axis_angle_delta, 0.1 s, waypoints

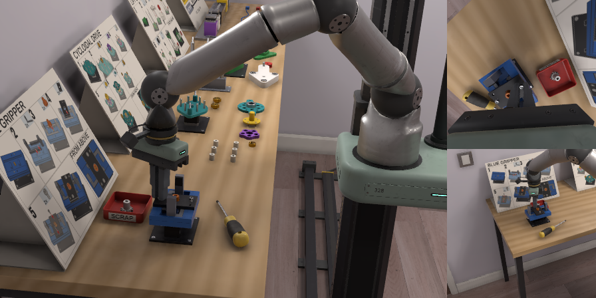R 337 -500 87, 0 0 -100, -47 -88 0, 7. Camera 1626 -270 765, -91 -7 -40, -10 99 4

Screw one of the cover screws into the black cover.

position: 0.0 0.0 0.0; rotation: -0.07 0.17 -0.98 2.3; gripper: 0.0
